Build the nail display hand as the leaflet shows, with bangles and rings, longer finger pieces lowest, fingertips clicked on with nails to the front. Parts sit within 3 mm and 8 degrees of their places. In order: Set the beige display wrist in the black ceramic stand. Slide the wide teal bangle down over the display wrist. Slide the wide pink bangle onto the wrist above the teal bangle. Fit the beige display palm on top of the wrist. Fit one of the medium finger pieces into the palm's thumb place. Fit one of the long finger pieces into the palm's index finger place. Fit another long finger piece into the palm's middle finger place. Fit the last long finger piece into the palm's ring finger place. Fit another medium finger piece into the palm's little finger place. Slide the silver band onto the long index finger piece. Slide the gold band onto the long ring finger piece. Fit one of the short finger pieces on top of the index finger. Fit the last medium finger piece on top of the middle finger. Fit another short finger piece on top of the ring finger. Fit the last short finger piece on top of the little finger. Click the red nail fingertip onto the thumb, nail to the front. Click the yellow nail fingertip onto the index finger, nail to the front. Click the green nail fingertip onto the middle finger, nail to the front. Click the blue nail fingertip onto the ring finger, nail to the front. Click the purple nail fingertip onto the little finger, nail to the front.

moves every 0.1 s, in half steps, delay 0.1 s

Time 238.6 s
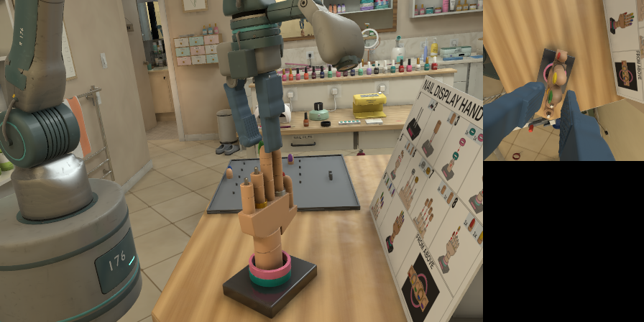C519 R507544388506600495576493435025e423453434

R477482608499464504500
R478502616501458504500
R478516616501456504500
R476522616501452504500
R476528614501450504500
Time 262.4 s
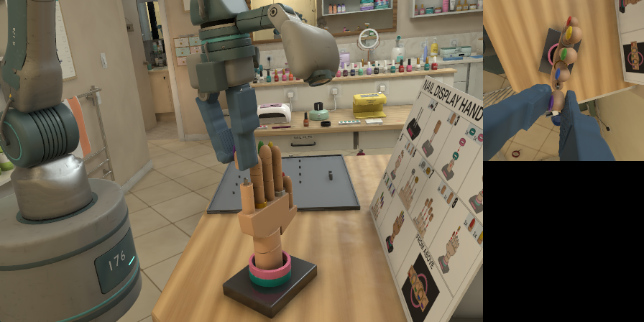C519 R498548377506600495575492435017e419452430

R505520509
R501520506502500502500
R497516505
R496510503
R498508502
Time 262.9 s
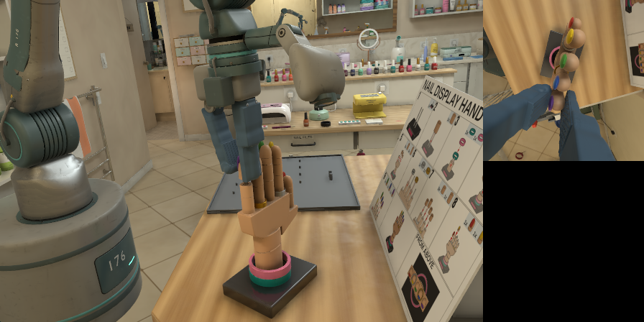C519 R498553378504600497575495434017e422454429

R498508502
R498510502
R498512502
R498514502
R499516504
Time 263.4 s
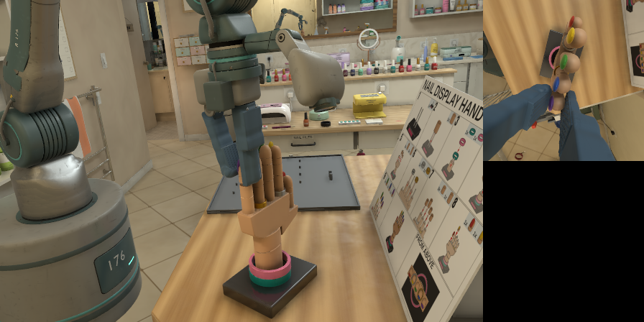C519 R498554378504600497575495434017e423454429

hold
hold
hold
R498502502
R498496502
R498490502
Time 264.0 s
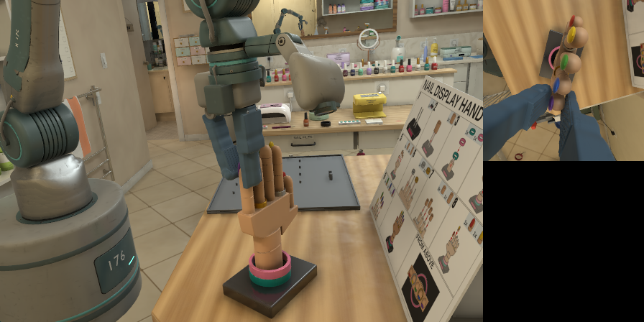C519 R499555378504600497575495434017e423454428

R496486503
R496486503
hold
R498494502
hold
R498496502
R498502502
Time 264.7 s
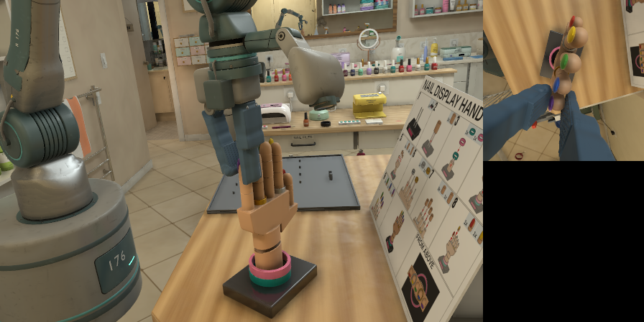C519 R499553378504600497575495434017e422454429

R498506502
hold
R498498502500500500510
R498498502500500500508
hold
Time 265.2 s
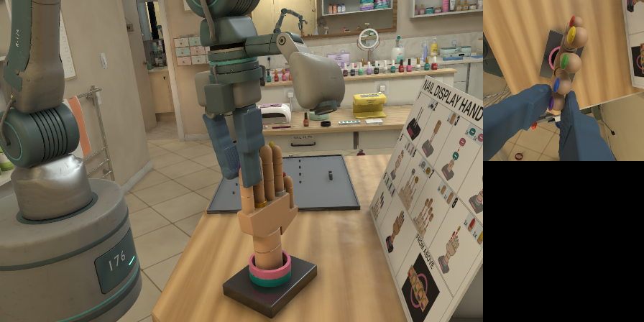C519 R499555378504600497575495434017e423454429

hold
hold
hold
R498494502
R500486500
R500462500
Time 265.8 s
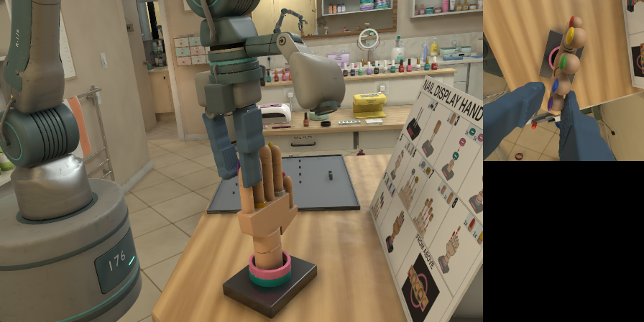C519 R499555378504600497575495434025e423454429

R497438505
R475426522
R450432543500500502540
R428452563503500504540
R417472572503500504540
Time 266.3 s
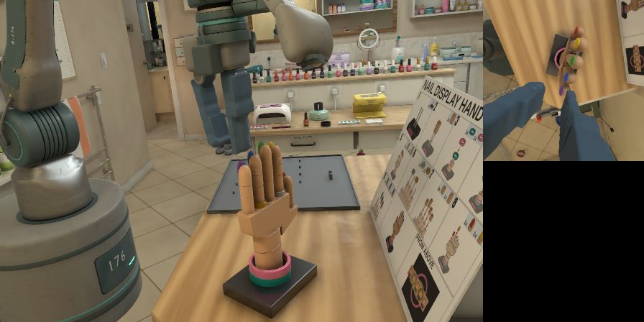C519 R494541382504600497575496434026e415450434

R414486575503500504540
R415490572503500504524
R428494563505500503500
R444498548
R467500527503500504500
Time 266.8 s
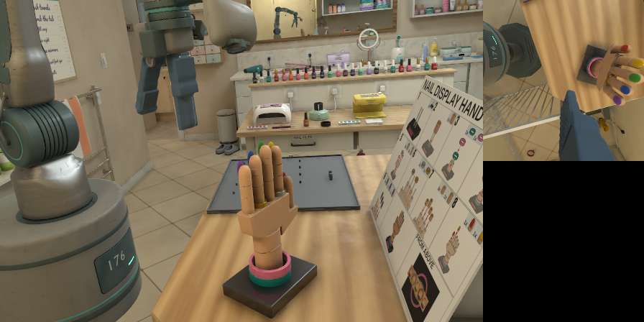C519 R474537399502600499575498434090e396445447

hold
hold
hold
R496498503
hold
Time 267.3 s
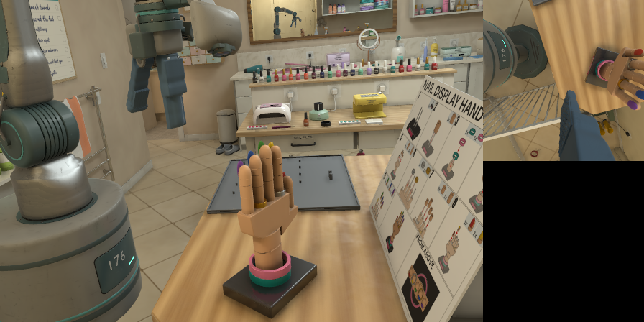C519 R470537402500600500575500434090e393444449

R496498503
R496498501
hold
hold
hold
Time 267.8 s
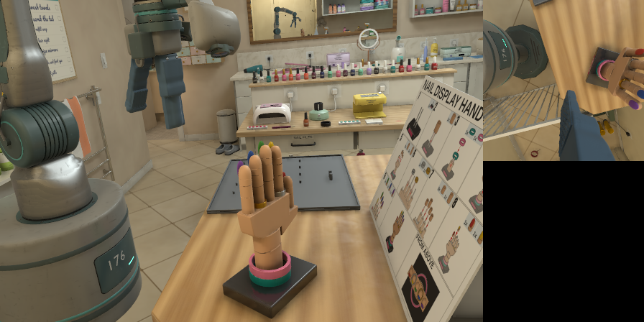C519 R470537402500600500575500434090e393444449

hold
hold
hold
hold
hold
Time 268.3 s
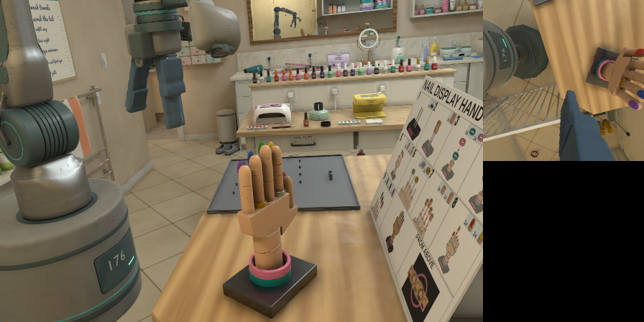C519 R470537402500600500575500434090e393444449

done
